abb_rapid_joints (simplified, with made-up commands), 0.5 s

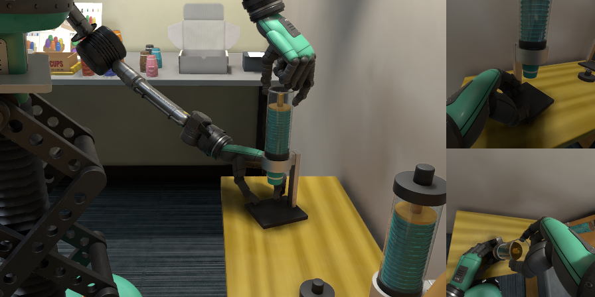R joints 92 66 -95 121 60 -88 108, 446 -251 251, -9 20 -97, 64 -74 -21, 26, tips 16 18 124, 14 74 125, 7 45 63, -10 43 56, -22 42 51. L joints 36 3 -76 60 -37 -4 116, 435 -221 25, -2 -71 -71, -89 33 -31, 27, tips 18 -32 122, 21 -74 126, 4 -74 125, -9 -77 119, -27 -78 109. Torso joints 282. Camera 75 -888 456, 35 85 -39, 93 -37 1
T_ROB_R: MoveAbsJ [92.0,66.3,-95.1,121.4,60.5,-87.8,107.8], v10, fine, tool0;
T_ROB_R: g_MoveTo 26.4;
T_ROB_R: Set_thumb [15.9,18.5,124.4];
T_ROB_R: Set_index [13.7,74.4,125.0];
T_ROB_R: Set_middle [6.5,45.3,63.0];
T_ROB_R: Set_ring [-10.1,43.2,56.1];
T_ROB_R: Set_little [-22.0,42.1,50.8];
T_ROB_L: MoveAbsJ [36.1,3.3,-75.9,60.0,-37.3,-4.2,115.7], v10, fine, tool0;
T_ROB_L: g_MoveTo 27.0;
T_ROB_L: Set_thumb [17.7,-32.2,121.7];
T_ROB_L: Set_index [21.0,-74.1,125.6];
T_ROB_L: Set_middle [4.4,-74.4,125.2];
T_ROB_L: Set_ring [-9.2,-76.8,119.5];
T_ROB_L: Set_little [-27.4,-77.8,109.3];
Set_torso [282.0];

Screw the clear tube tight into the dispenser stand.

T_ROB_R: MoveAbsJ [91.1,57.3,-93.4,113.5,69.1,-103.3,145.4], v80, fine, tool0;
T_ROB_R: g_MoveTo 11.0;
T_ROB_R: Set_thumb [15.9,56.5,111.4];
T_ROB_R: Set_index [20.7,37.7,111.2];
T_ROB_R: Set_middle [6.5,44.9,62.9];
T_ROB_R: Set_ring [-10.2,43.4,56.0];
T_ROB_R: Set_little [-21.4,41.6,51.2];
T_ROB_L: MoveAbsJ [36.2,1.9,-76.4,56.5,-36.7,-2.8,116.2], v30, fine, tool0;
T_ROB_L: g_MoveTo 39.9;
T_ROB_L: Set_thumb [14.6,-19.2,124.5];
T_ROB_L: Set_index [21.0,-74.3,125.6];
T_ROB_L: Set_middle [4.0,-74.3,125.1];
T_ROB_L: Set_ring [-12.5,-75.7,121.4];
T_ROB_L: Set_little [-27.4,-78.0,109.3];
Set_torso [280.7];
